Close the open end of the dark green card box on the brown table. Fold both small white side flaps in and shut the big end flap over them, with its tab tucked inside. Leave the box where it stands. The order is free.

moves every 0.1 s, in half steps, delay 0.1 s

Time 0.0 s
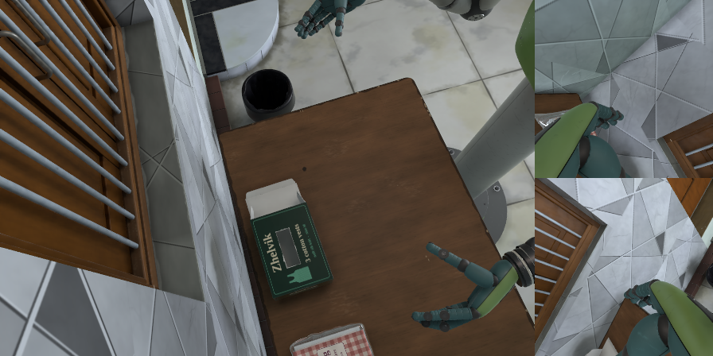C569 R513703417455519413423542549096t515488623i521606624m504606625r487607622l472604602e622735459 L552682266405514528525482595096t515512623i521394624m504394625r487393622l472396602e665731289

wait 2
Ri501500500r500489501l500498501
Ri502500500m501500500r500458494l502476507
Rm502500500r502437467l506446496
Rm502500500r503449447l507439468
Ri501500500r502476456l504462454
Rr501496479l502488463
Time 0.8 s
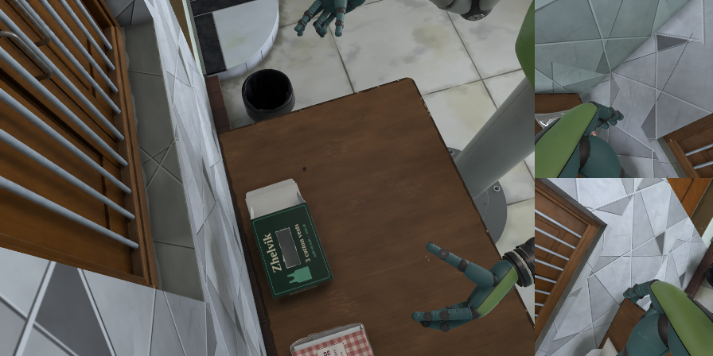C569 R513703417455519413423542549096t515488623i523606624m506606625r490540581l478542587e622735459 L552683266405514528525482595096t515512623i521394624m504394625r487393622l472396602e665731289

Rl500500483
Ri500498501r500501495l501500494
R498506486507496505500t500506501i500491501m500494500
R497516465519488511500t500511501i500486501m500488500
R497524451524482515500t500511501i500488500m500488500
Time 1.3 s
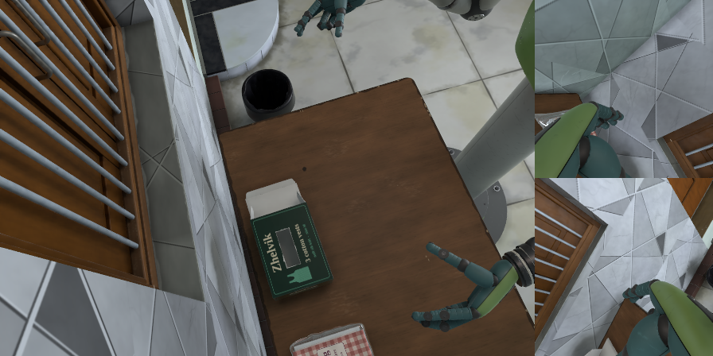C569 R513704415457521412421538548095t515491624i524599626m506603625r490540566l479539559e622735459 L552682266405514528525482595096t515512623i521394624m504394625r487393622l472396602e665731289

R495526449526480516500t500512500i500490500m500488500
R495526447528480516500t500513500i500489500m500488500
R495524447528482518500t500513500i500489500m500488500
R497524449526482518500t500513500i500489500m500488500
R495524449526482516500t500511500i500495500m500489500
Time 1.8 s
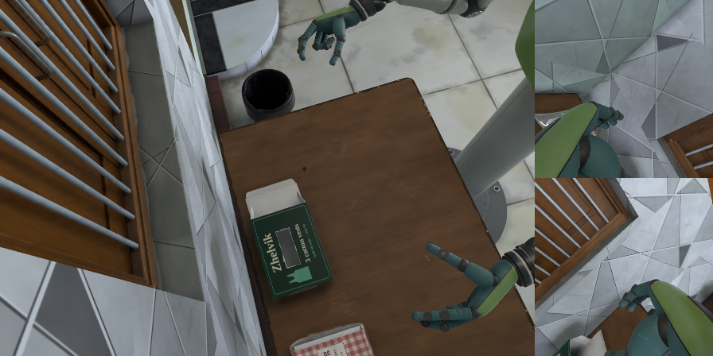C569 R512710402467536413410516541059t515509624i524582626m506585625r490540566l479539559e619734461 L552682266405514528525482595096t515512623i521394624m504394625r487393622l472396602e665731289

R495524447528480516500t500503500i500495500m500495500
R495524447526480516500t500502500m500496500
R497524447526482516500t500501500
R497524447528482518500t501512498i500493499m500493498r500500498l500501498
R497526447526480516500t500501500i500499500m500499500r500499500l500501500
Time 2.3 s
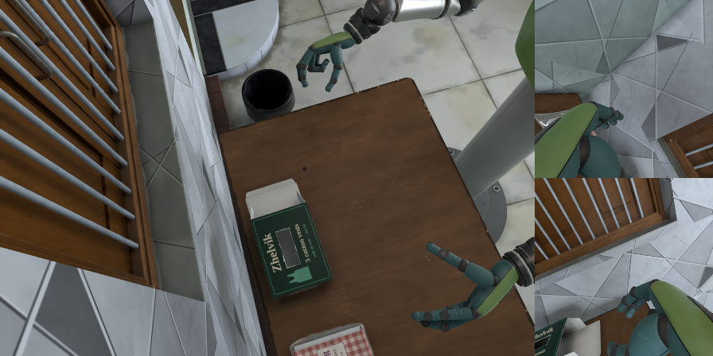C569 R511718388475553419403493525042t515518624i524574626m506574625r490540566l479539559e612733461 L552682266405514528525482595096t515512623i521394624m504394625r487393622l472396602e665731289

R495524445526480516500t500499500i500501500m500501500r500500501l500500501
R495524445526482516500r500500501
R497526445528482518500
R497524447528480518500
R497524445526480516500
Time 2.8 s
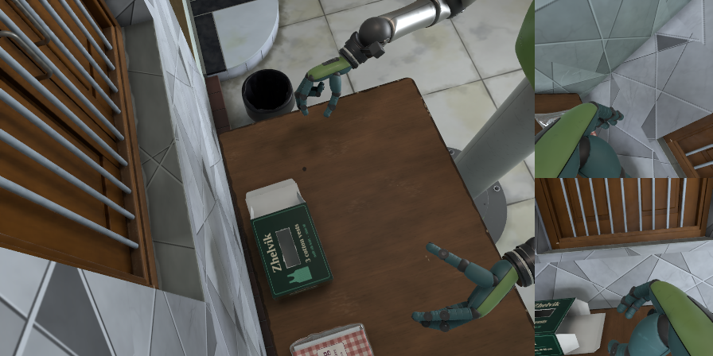C569 R510725373479569431403474503039t515519624i524574625m506574625r490540566l479539560e603732459 L552682266405514528525482595096t515512623i521394624m504394625r487393622l472396602e665731289

R497524447526482516500
R497526445526482516500
R497526445528480518500e458488482
R497526445528480518500
R497524447526482516500
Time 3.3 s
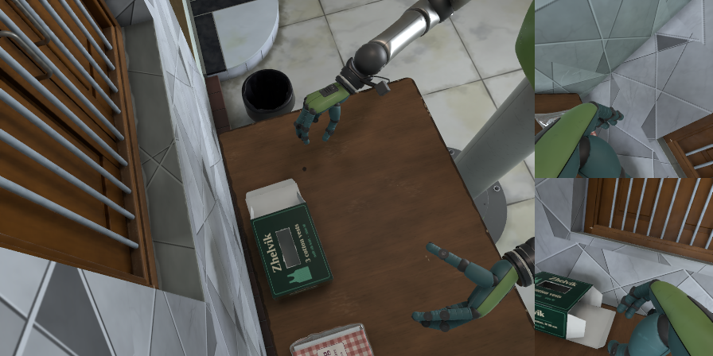C569 R509733359479582447410462478039t515519624i524574625m506574625r490540566l479539560e593729454 L552683266405514528525482595096t515512623i521394624m504394625r487393622l472396602e665731289

R499524445526482516500
R499526445526480516500
R497526447526480516500
R498518459520486513500
R500508482
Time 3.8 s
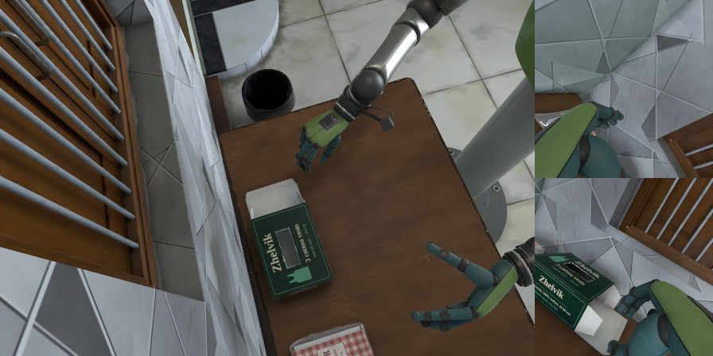C569 R508740344473590466424458450039t515519624i524574625m506574625r490540566l479539560e582726444 L552683266405514528525482595096t515512623i521394624m504394625r487393622l472396602e665731289

hold
hold
R498504500
R495528495
R491554489
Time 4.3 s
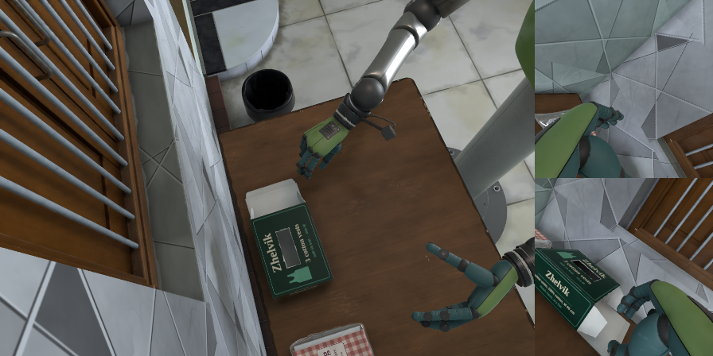C569 R508742342472590467425458449039t515519624i524574625m506574625r490540566l479539560e583726443 L552682266405514528525482595096t515512623i521394624m504394625r487393622l472396602e665731289

R492568487
R490566486
R484552486
R476534483
R470518480
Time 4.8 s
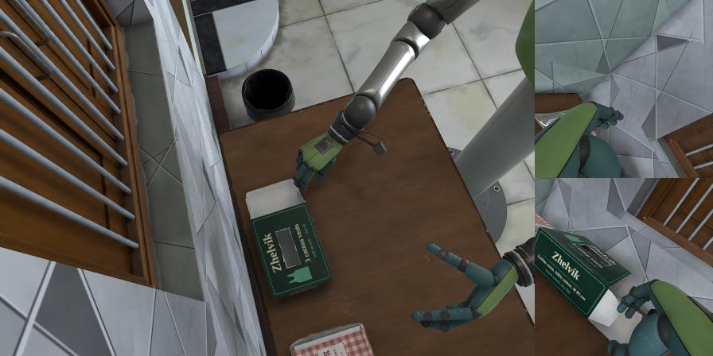C569 R505757339472590467425458449039t515519624i524574625m506574625r490540566l479539560e585728438 L552682266405514528525482595096t515512623i521394624m504394625r487393622l472396602e665731289

R468506481
R480500487
R492500497
hold
hold
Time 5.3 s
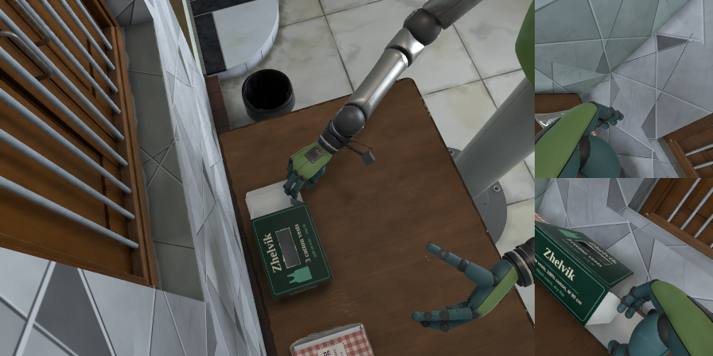C569 R499759335472590467425458449039t515519624i524574625m506574625r490540566l479539560e581726433 L552682266405514528525482595096t515512623i521394624m504394625r487393622l472396602e665731289

R492500487
R483500473
R486498468
R489498478
R473496504e478484499
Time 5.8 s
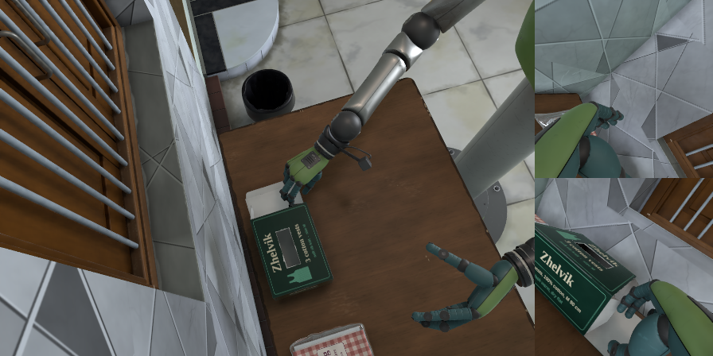C569 R497759330472590467425458449039t515519624i524574625m506574625r490540566l479539560e579724427 L552683266405514528525482595096t515512623i521394624m504394625r487393622l472396602e665731289

R448492527500502500500e462474515
R426490524
R414488508
R412488496
R416492494
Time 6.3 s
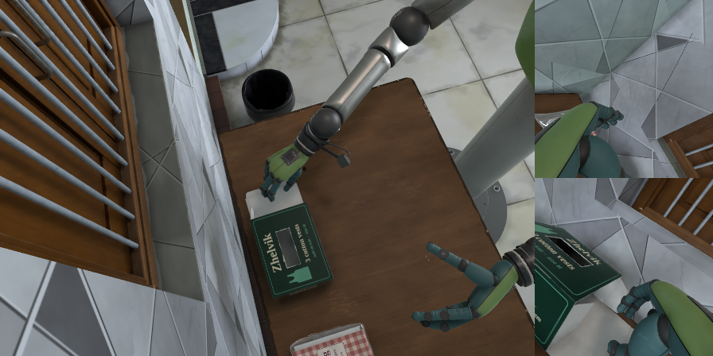C569 R482757333472590467425458449039t515519624i524574625m506574625r490540566l479539560e568716426 L552683266405514528525482595096t515512623i521394624m504394625r487393622l472396602e665731289

R426496492
R439500490
R465512479
R486518472
R511516477e502490474
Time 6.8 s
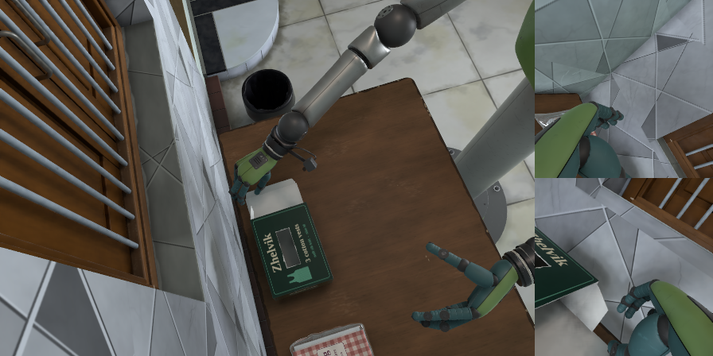C569 R465758328473590467425459449039t515519624i524574625m506574625r490540566l479539560e557697408 L552682266405514528525482595096t515512623i521394624m504394625r487393622l472396602e665731289

R523506495e509524523
R530502504e514542542
R537500497e521542535
R544500488e525542526
R539500481e523532509
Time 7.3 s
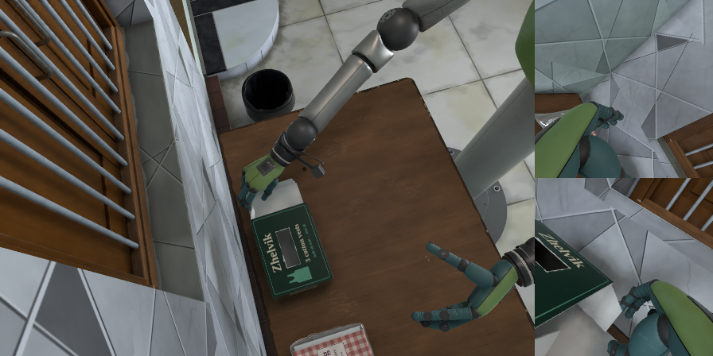C569 R471759327472590467425458449039t515519624i524574625m506574625r490540566l479539560e559704414 L552683266405514528525482595096t515512623i521394624m504394625r487393622l472396602e665731289

R529500482
R515494508
R502486547502498500500
R505490577506496499500
R521500586508496499500
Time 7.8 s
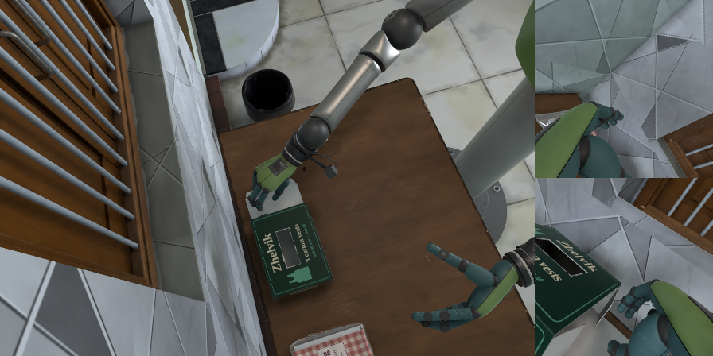C569 R477757331472591468425459448039t515519624i524574625m506574625r490540566l479539560e562710426 L552682266405514528525482595096t515512623i521394624m504394625r487393622l472396602e665731289

R525514580508496499500
R521524566506496499500
R511534536504496499500
R504542513
R500536500
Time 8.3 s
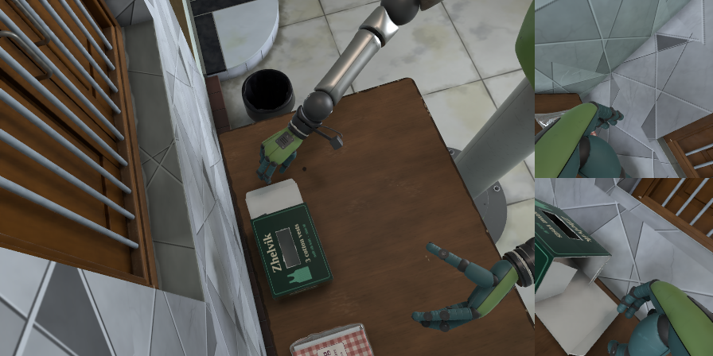C569 R482763347474593473427462443039t515519624i524574625m506574625r490540566l479539560e565713439 L552682266405514528525482595096t515512623i521394624m504394625r487393622l472396602e665731289

R500526500
R500514500
R500506500
hold
hold
R501502492t500499501
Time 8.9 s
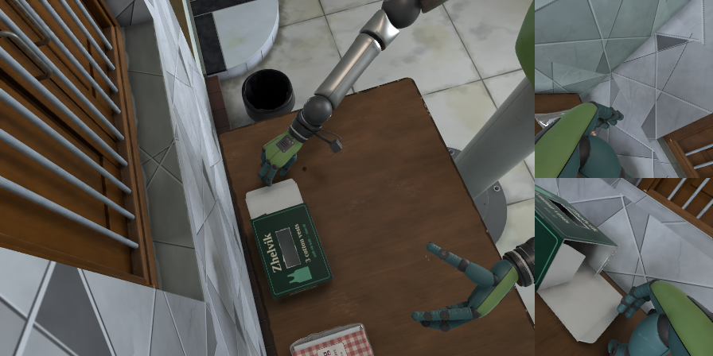C569 R482767347474593473427463443039t515520624i524574625m506574625r490540566l479539560e565713438 L552682266405514528525482595096t515512623i521394624m504394625r487393622l472396602e665731289

R504498484
R505498478
R505498480
R504492488496500501500
R503484496490500501500
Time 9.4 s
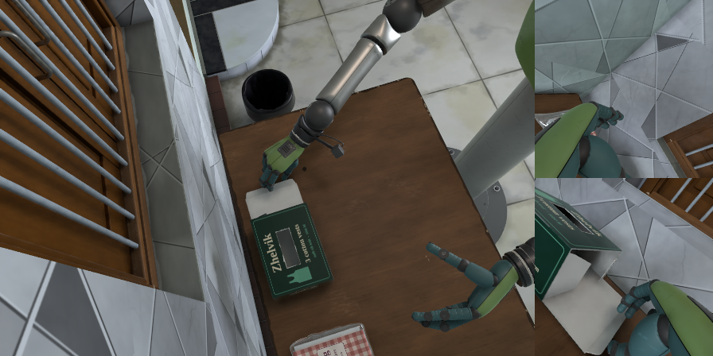C569 R483766343474592472427462444040t515519625i524574625m506574625r490540566l479539560e566714435 L552683266405514528525482595096t515512623i521394624m504394625r487393622l472396602e665731289

R502478500480500501500
R502474500471500504500
R506474499467498506500
R509472495467496508500
R510466489472494510500
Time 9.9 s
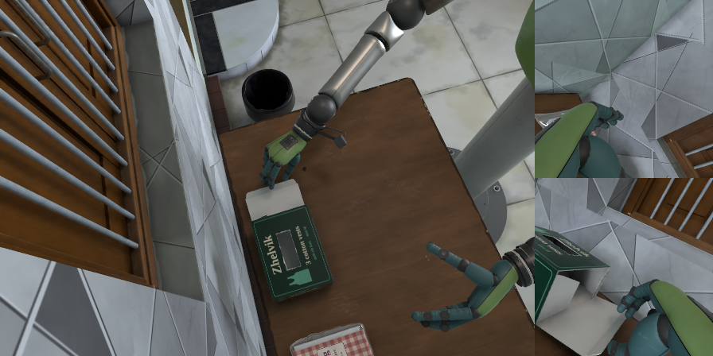C569 R484759342471581449429446454040t515519625i524574625m506574625r490540566l479539560e570717440 L552682266405514528525482595096t515512623i521394624m504394625r487393622l472396602e665731289

R511464481480490511500
R512460471486484510500
R513462463491478507500
R514468459494474503500
R511476465498474500500
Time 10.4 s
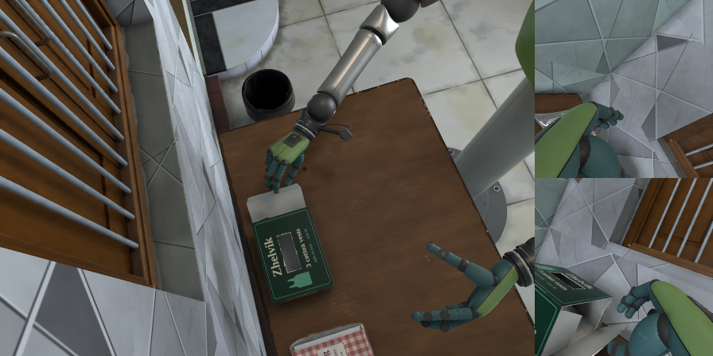C569 R488749334473572436440435452040t515519625i524574625m506574625r490540566l479539560e565713442 L552682266405514528525482595096t515512623i521394624m504394625r487393622l472396602e665731289

R506490483500478500500
R501506504500484500500
R499516506500488500500
R501518496500490500500
R504510482500490500500
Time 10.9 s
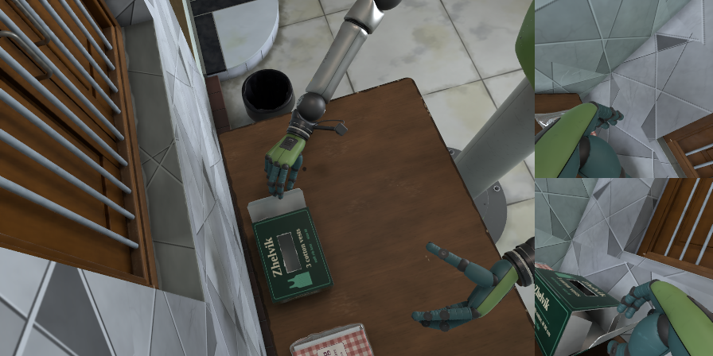C569 R490750331485571432449435443040t515519625i524574625m506574625r490540566l479539560e553698439 L552683266405514528525482595096t515512623i521394624m504394625r487393622l472396602e665731289

R507500479500492500500
R507490477502492500500
R507488479502494500500
R504490482
R504496488
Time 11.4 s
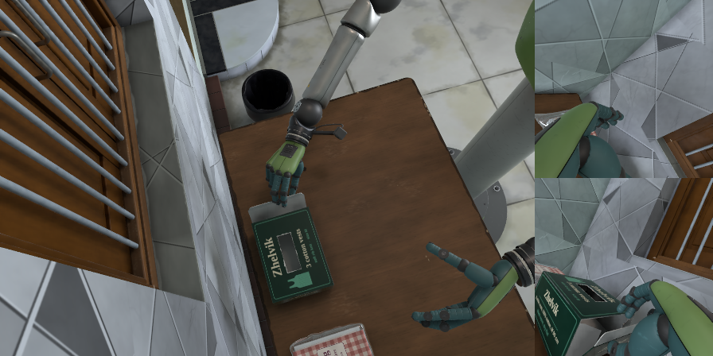C569 R491749325489572431453435440040t515519625i524574625m506574625r490540566l479539560e551695435 L552682266405514528525482595096t515512623i521394624m504394625r487393622l472396602e665731289

R501498494
hold
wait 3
Li501500500r500508501l500501501
Li502500500m501500500r500538496l502520507
Lm502500500r502563471l505552498
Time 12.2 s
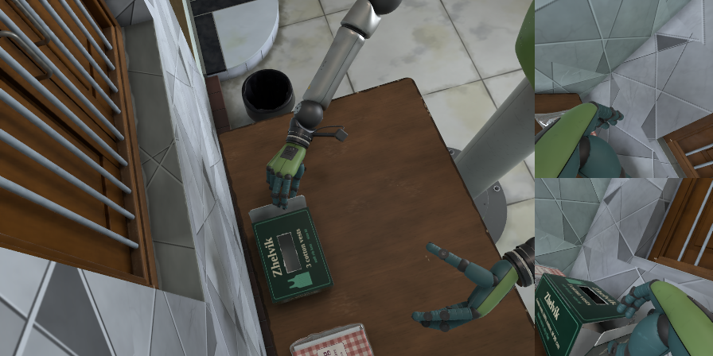C569 R492748324489572431453435440040t515519625i524574625m506574625r490540566l479539560e551695434 L552683266405514528525482595096t515512623i521394624m504394625r487395622l472396602e665731289

Li502500500r502554450l507563471
Lr502527451l505542452
Lr501505473l502514464
Ll500500482
Lr501500498l500499495
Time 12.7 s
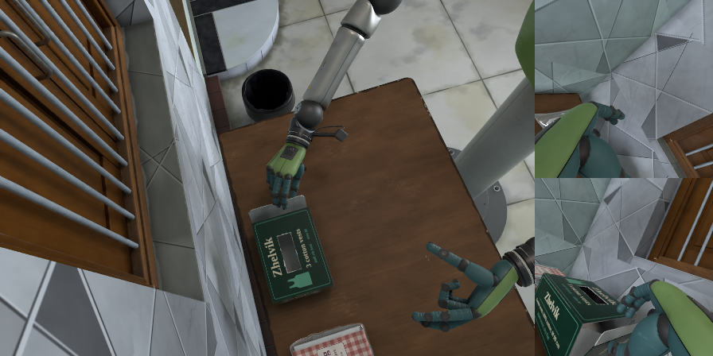C569 R492748324489572431453435440040t515519625i524574625m506574625r490540566l479539560e551695434 L552682266405514528525482595096t515512623i524395624m506394625r490460569l478462566e665731289

L494510503492504499500t500495501i500508501m500506500r500500498l501499496
L481530509478510497500t500489501i500514501m500511500
L474542515468512496500t500489501i500514500m500512500
L472546516464514495500t500488500i500511500m500512500
L470546516464514495500t500488500i500512500m500512500
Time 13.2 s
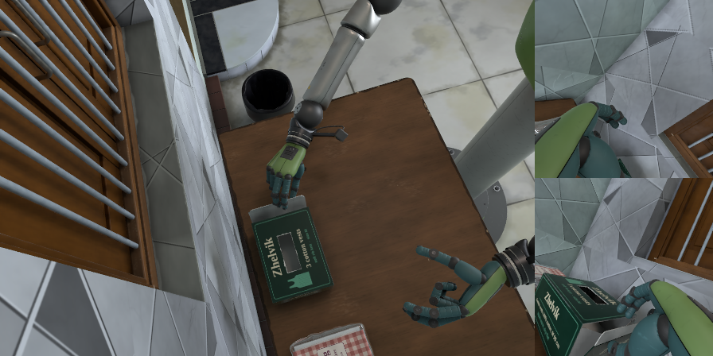C569 R492748324489572431453435440040t515519625i524574625m506574625r490540566l479539560e551695434 L549688268407520531530495595082t515503624i524408625m506404625r490460566l479461560e668730289

L470548516464514495500t500487500i500513500m500512500
L472548516464516495500t500487500i500512500m500512500
L472544516465516493500t500489500i500505500m500511500
L472546516465514493500t500497500i500503500m500505500e498484469
L469546518464514495500t500498500m500504500e496486471
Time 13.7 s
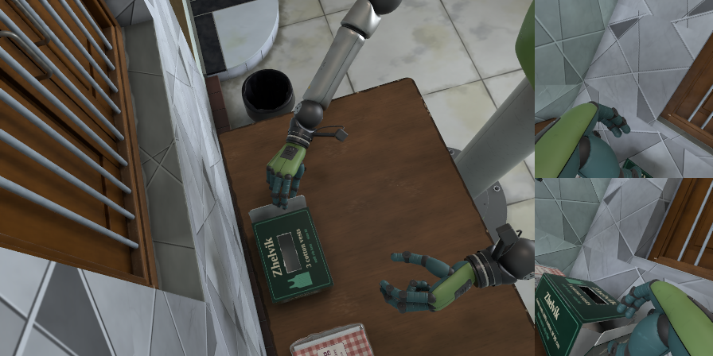C569 R492748324489572432453435440040t515519625i524574625m506574625r490540566l479539560e551695434 L540702273414538534545527585044t515483624i524425625m506424625r490460566l479461560e671726281

L470546516466514495500i500502500
L470544516466514495500t501488498i499506499m500506498r500499498l500500499
L471544518464514495500t500499500i500501500m500501500r500499500l500500501
L471546518464514495500t499500500i500499500l500500501
L471548518466516495500t499504501r500500501l500500501
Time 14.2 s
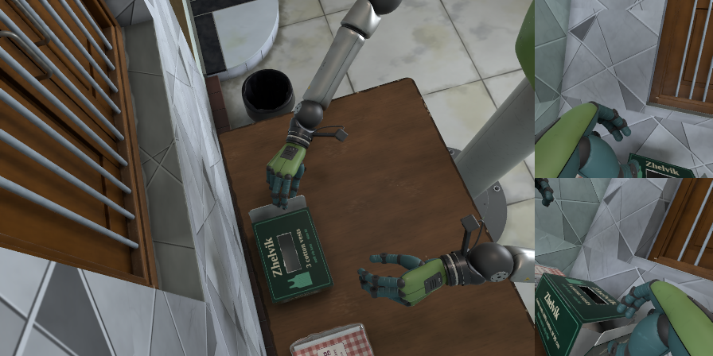C569 R492748324489572432453435440040t515519625i524574625m506574625r490540566l479539560e551695434 L533714277419551530556548568033t516477624i523429625m506428624r490460565l479461559e668724276

L471544518466516495500
L471546518465514493500
L471546518465514493500
L469546518464514495500
L471546518466514495500
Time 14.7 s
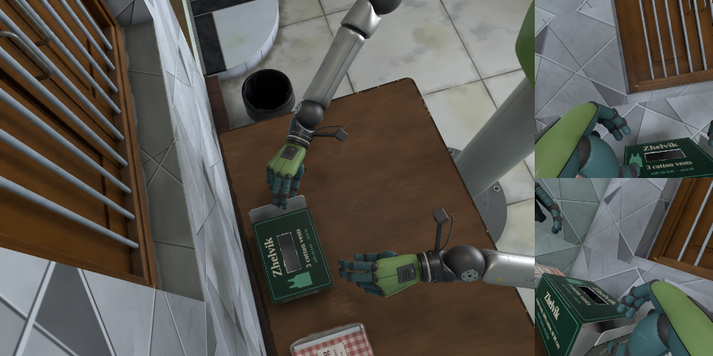C569 R492748324489572432453435440040t515519625i524574625m506574625r490540566l479539560e551695434 L525728282426564521566563541039t515481624i524426625m506427625r490460566l479461560e661721271

L471546520466516495500
L471548518464516495500
L471546518464514495500
L471546520466514495500
L477548517473512494500
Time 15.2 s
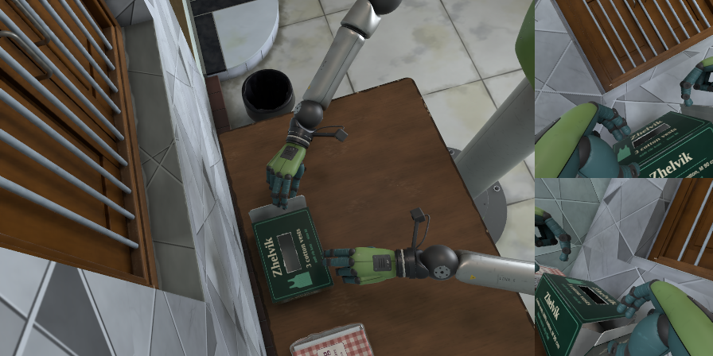C569 R492748324489572432453435440040t515519625i524574625m506574625r490540566l479539560e551695434 L516742286432573507573568506039t515481625i524426625m506427625r490460566l479461560e649720269

L491550507
L500542502
L500528500
L500518500
L500516500m501500500
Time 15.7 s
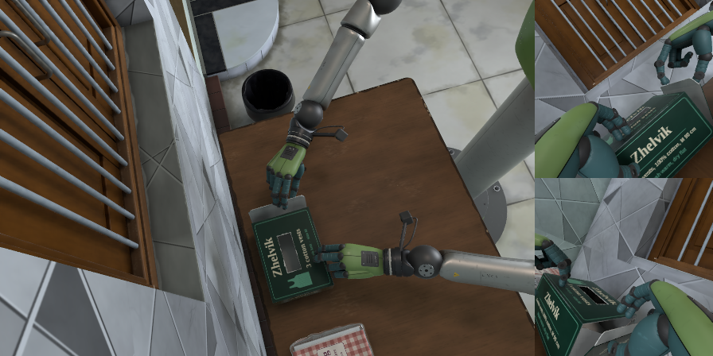C569 R492748324489572431453435440040t515519625i524574625m506574625r490540566l479539560e551695434 L514752288433574503574567497040t515481625i524426625m506426625r490460566l479461560e647722272

L500516500
L500514500
hold
Lm500504500
hold
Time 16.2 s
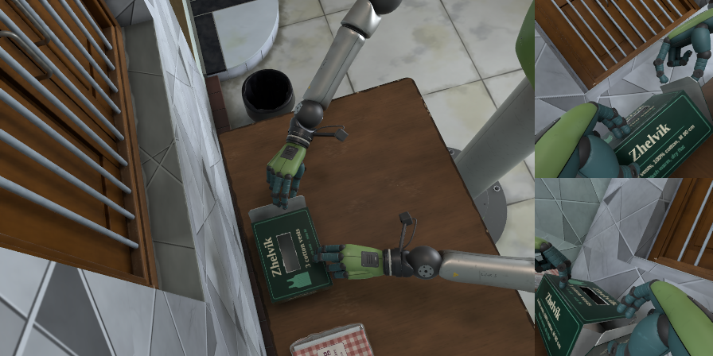C569 R492748324489572431453435440040t515519625i524574625m506574625r490540566l479539560e551695434 L514753288432574503573568497042t515481625i524425625m507423625r490460566l479461560e648724273

R505502495 Li500502500m500505500
R514502488500504498500
R514500484 Lm500506500
R508498487500502500500
R503498490 Li499503500m499507500
hold
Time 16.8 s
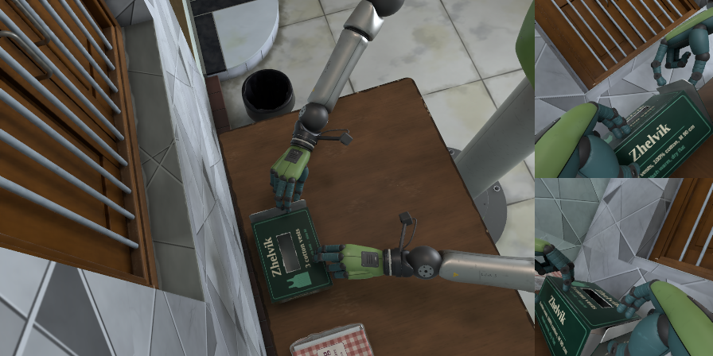C569 R494748322488572432452436441040t515519625i524574625m506574625r490540566l479539560e553698434 L514753288432573503573568497042t515481625i524425625m507423625r490460566l479461560e648724273

Lm499507500
Lm500508499
hold
R501502504500500502500 Li500502500
R504502513503500508500 Lm500508499
R506504517507500511500
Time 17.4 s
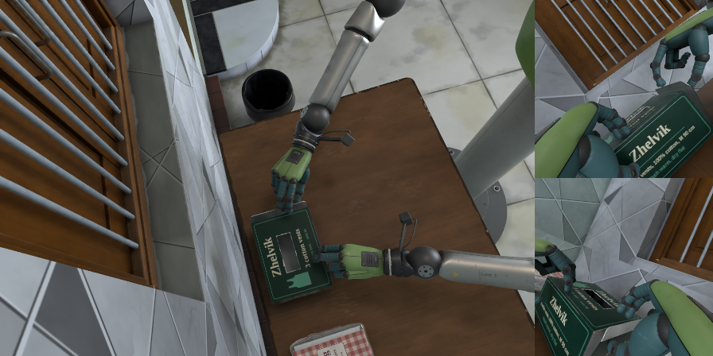C569 R495748323486572432454435440040t515519625i524574625m506574625r490540566l479539560e554699436 L514753288432573503573568497041t515481625i523426626m506424626r490460566l479461560e648724273

R504508515505500509500 Lm500509499
R501510508503500506500 Li500502499m500509498
R499512504
R498514502 Lm500509498
R497516504 Lm500510498
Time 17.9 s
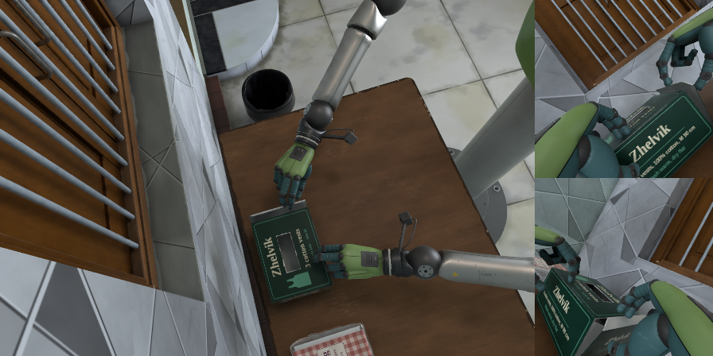C569 R495750325482573434457434438040t515519625i524574625m506574625r490540566l479539560e555701437 L514753288432573503573568497041t515481625i524426625m506425626r490460566l479461560e648724273

R499516504498500498500 Li500502500
R499514504497500494500
R500512502497500492500 Li500501500
R498508500495500489500
R498506498495500491500m501499501 Lm499510497
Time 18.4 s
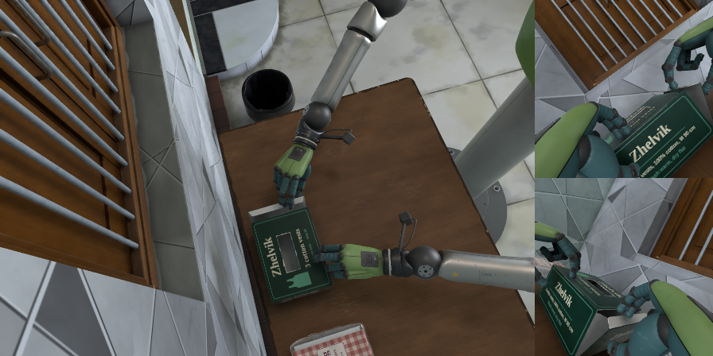C569 R495753326486572432453435440040t515519625i524574625m506575625r490540566l479539560e555701436 L514753288432573503573568497041t515481625i524426625m507425626r490460566l479461560e648724273

R498504498499500496500 Lm499511497
hold
Rm500499500
R500502500
Rm499498499
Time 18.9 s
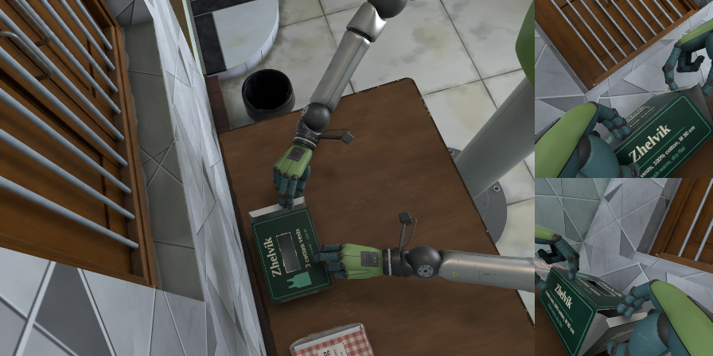C569 R495754326487572432452435441040t515519625i524574625m507575626r490540566l479539560e555701436 L514753288432573503573568497040t515481625i524426625m506425625r490460566l479461560e647724273

R500502498497500494500 Lm500512498
R501500492492500483500
R502498488489500476500
R502500488491500479500 Lm500512497
R504502488494500485500
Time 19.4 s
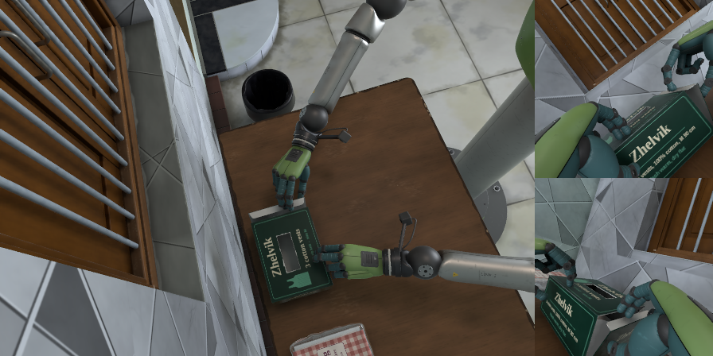C569 R496753324496569427444438445040t515519625i524574625m506574625r490540566l479539560e554699434 L514753288432573503573568497040t515481625i524426625m506425626r490460566l479461560e647724273

R504500486 Li500500501
R504502488498506498500
R506502489500518502500
R510504489502526502500m500498500
R512504487504528503500t501501499
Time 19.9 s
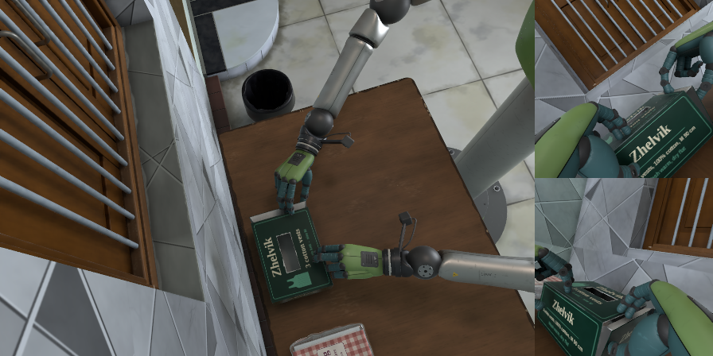C569 R497753321492567426437439452040t514519625i524574625m506574625r490540566l479539560e556703433 L514752288432573503573568497040t515481625i524426626m506425625r490460566l479461560e647724273

R507504491502522502500 Lm500512497
Rm500499500 Li500500499m500512497
Rt505501500
R501504496500502500500
Rt506501501
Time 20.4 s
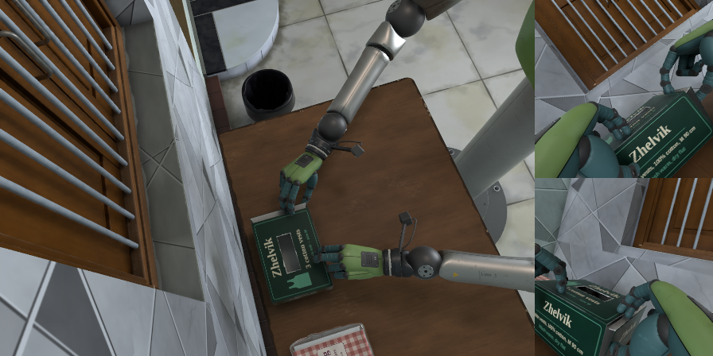C569 R497753321482568429432439459040t512519624i524574625m507574625r490540566l479539560e568716433 L514752287432573503573568497040t515481625i524426625m506426625r490460566l479461560e648724273

Rt507501501
hold
Rt508501501
Rm499498499
Rt508501500
Rt509501500m499497499
Re507506491
R503504494
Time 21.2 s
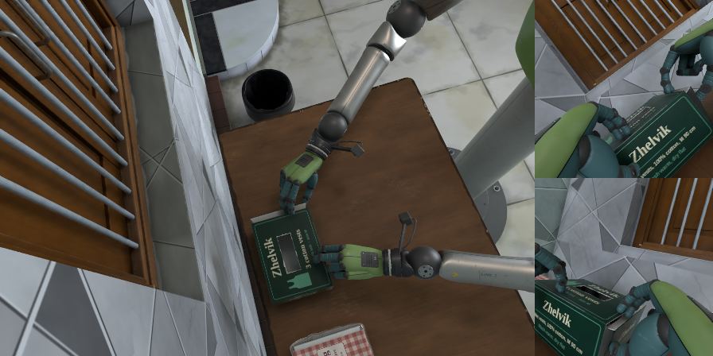C569 R497753321482568429433439459040t513519624i524574625m507575625r490540566l479539560e568716433 L514752287432573502573568497040t515481625i524426625m506426625r490460566l479461560e648724273

Rt510502501e509508491
R503506494500500498500
Re507506491
Rt511501500m498496499
R503506492 Lm500511498
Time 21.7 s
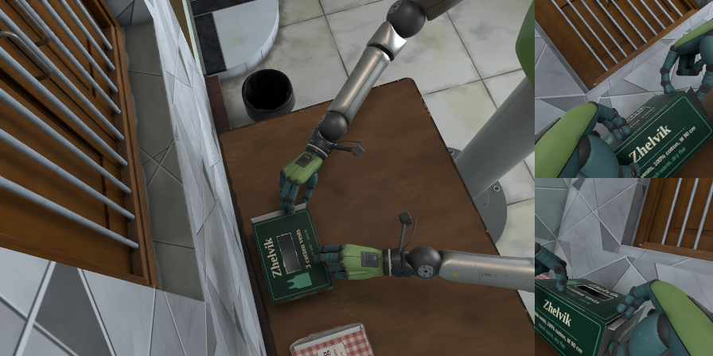C569 R497753321482569429433439458039t513520625i524574625m507575625r490540566l479539560e569717433 L514752287432573502573568497040t515481625i524426625m506426625r490460566l479461560e648724273

Rm498495500e512510489
Rt511500500m499495499
R503506494t512500500m499495499e514512490
R503506494498500498500m499495499e514512490 L502514502501500496500
R503502492502502502500
